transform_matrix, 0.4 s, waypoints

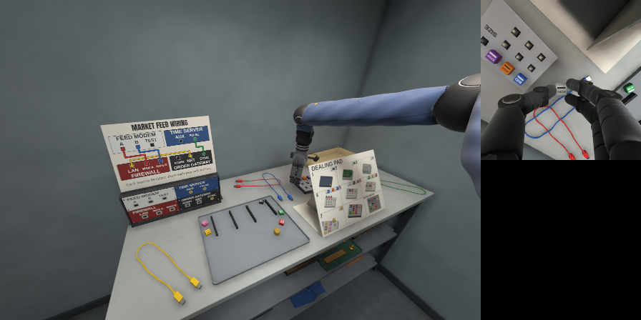R 907 -209 92, -1 0 -100, -92 40 1, 15, tips 0 -19 176, 15 19 178, -15 18 178. Base. Camera 148 7 594, 88 11 -46, 12 -99 0
matrix: -0.395 -0.919 -0.011 0.907 -0.919 0.395 -0.004 -0.209 0.008 0.008 -1.000 0.092; gripper: 0.015; thumb: 0.000 -0.019 0.176; index: 0.015 0.019 0.178; middle: -0.015 0.018 0.178
base: 0.000 0.000 0.000

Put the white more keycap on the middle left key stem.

matrix: -0.825 -0.565 -0.010 0.949 -0.565 0.825 -0.002 -0.250 0.010 0.004 -1.000 0.089; gripper: 0.001; thumb: 0.000 -0.016 0.175; index: 0.015 0.016 0.177; middle: -0.015 0.015 0.177
